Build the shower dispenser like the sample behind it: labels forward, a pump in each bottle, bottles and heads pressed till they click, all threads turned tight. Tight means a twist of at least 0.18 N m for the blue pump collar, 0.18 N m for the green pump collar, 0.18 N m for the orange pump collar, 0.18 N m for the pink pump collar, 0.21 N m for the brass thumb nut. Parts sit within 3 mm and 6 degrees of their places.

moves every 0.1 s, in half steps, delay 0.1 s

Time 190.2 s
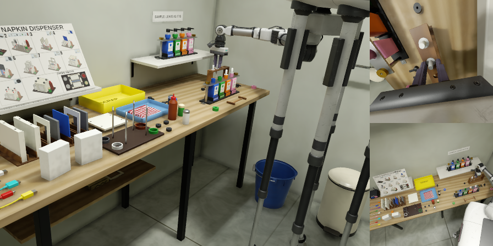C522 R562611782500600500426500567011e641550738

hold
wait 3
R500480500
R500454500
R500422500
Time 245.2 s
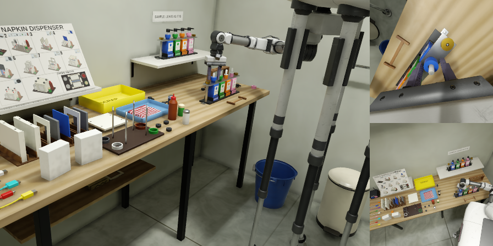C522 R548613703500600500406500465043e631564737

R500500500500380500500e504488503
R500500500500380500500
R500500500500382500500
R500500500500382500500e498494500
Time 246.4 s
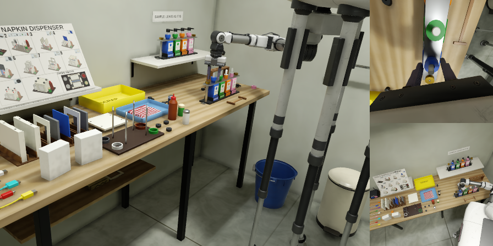C522 R548613703500600500599500488043e632559737

R500500500500456500500
R500500500500484500500
hold
hold
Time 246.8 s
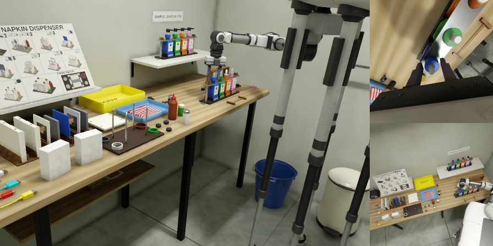C522 R548613703500600500599500516043e632559737

R500500500500500500460
R500500500500500500460
R500500500500500500460
hold
R498500500500500502467
hold
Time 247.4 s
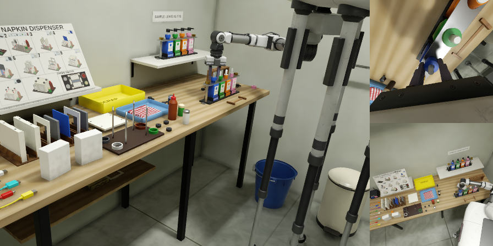C522 R548613703501600500599499516033e632559737

R498500500500506502500
R498500500500530502500
R498500500500558500500e498498500
R498500500500588500500
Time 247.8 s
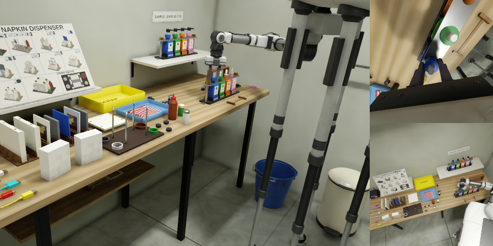C522 R548613703501600500600499502033e632559737

R498500500500608500500
R498500500500618500500e500502500
R498500500500620500500
R498500500500620500500
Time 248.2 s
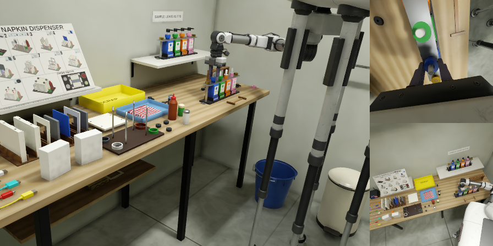C522 R548613703500600500573500432033e632560737

R498500500500620500500e500504500
R498500500500620500500
R498500500500620500500
R498500500500620500500e494510497
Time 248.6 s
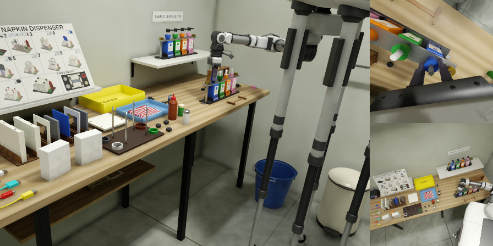C522 R548613703500600500495500400033e632561737

R498498500500620500500
R498498500498620500500e496506497
R498498500498620500500
R498498500500620500500e498504500
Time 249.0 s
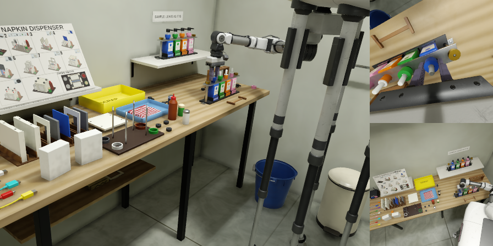C522 R548613703500600500421500439033e632563737

R498498500500620500500
R498498500500620500500
R498498500500616500500e496510497
R498498500498600500500
